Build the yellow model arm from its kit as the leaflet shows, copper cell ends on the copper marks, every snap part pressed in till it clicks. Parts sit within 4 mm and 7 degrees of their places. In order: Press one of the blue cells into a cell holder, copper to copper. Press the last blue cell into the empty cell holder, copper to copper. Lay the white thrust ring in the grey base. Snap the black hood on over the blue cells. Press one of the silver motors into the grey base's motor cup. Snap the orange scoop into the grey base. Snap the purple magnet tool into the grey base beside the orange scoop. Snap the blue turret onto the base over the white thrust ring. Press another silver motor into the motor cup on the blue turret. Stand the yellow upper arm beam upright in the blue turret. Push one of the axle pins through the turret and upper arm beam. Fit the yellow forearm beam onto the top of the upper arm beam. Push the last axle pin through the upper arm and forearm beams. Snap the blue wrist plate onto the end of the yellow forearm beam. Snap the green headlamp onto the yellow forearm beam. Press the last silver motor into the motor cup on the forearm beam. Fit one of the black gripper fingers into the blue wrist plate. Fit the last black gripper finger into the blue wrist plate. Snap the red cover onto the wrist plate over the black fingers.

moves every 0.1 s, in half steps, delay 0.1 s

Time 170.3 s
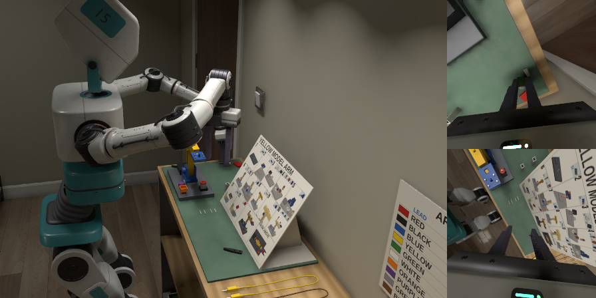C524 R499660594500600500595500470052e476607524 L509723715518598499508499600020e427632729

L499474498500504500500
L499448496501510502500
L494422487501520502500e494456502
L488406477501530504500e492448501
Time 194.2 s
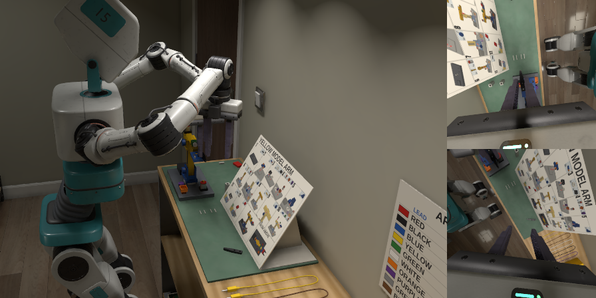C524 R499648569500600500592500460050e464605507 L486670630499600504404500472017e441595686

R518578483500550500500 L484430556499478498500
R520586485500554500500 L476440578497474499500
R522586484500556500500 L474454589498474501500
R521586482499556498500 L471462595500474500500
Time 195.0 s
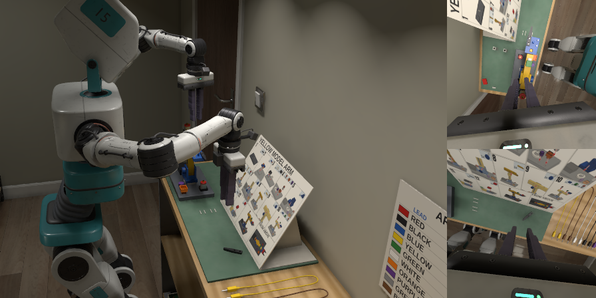C524 R508686561499600500531500405028e464618501 L476649667500600501422501438017e418586715

R518586485499556498500e503524497 L473474594498474501500e444500547
R516586486500556500500e506522500 L475478581501478502500e450500534
R515582488500552500500 L480482566501482502500e462500524
R512572492499544498500 L487486547500488500500
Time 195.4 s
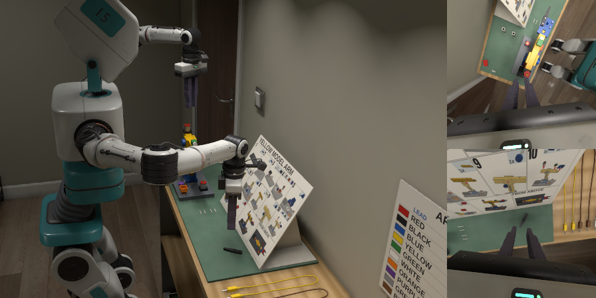C524 R511705558499600500490500401028e465623501 L470644685500600500434500425017e406587724

R506558494501534497500 L491490529502492499500
R503540497501520497500 L496496512
R501526497
R500514500
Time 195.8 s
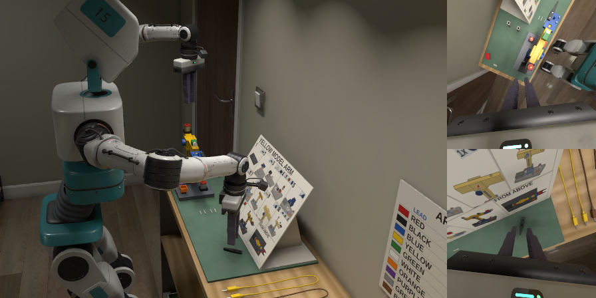C524 R512715557500600500473500404028e466626502 L469643689500600500437500423017e404587725

R500504500500500500500
hold
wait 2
R498508501500504500500
R498518501500508500500
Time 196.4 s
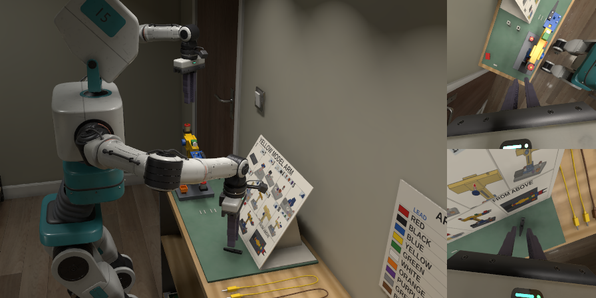C524 R512715557500600500473500404028e466626502 L469643689500600500436500423017e404587725

R498530501500506500500
R500534500
R500528500500502500500
R500518500500502500472
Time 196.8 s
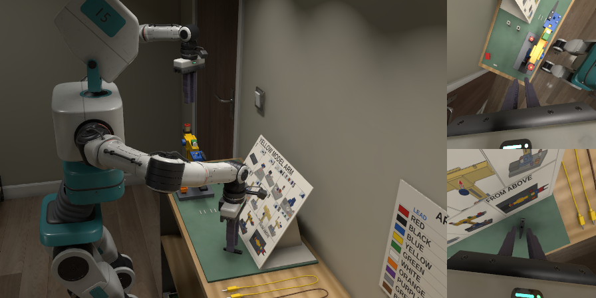C524 R512722557500600500469500405028e468628503 L469643689500600500436500423017e404587725

R500508500
hold
R500500500
hold
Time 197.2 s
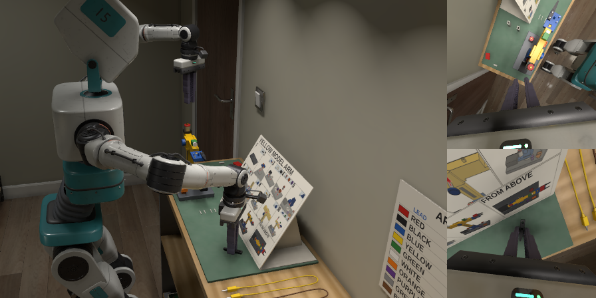C524 R512723557500600500468500405011e468628503 L469643689500600500436500423017e404587725

hold
R500496500500498500500
R498476501500494500500
R498452505500486500500
